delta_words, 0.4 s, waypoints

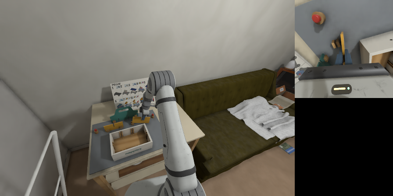R -37 709 613, -18 98 -10, 16 -7 -99, 6. Base. Camera 782, 0 62 79, 100 0 0

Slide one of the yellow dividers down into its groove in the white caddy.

R up 13 tipaway 0 close 6 B500500500
